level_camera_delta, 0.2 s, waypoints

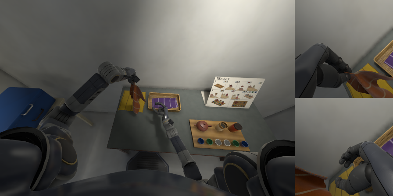R 59 664 372, -82 9 57, 57 0 82, 30, tips 15 26 124, 24 70 125, 6 70 125, -10 40 66, -22 40 59. L -93 462 435, 4 99 13, -32 14 -94, 0, tips 15 -40 125, 23 -49 125, 6 -48 126, -10 -43 56, -22 -42 51. Base. Head 3 56. Camera 870, 0 83 56, 100 0 0

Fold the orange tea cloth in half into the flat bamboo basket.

R489496501500504500505t500497500i500501500m500501500r500500501l500500499 L500500500500500500501t502476490i497512495m499512493r500500500l501501500
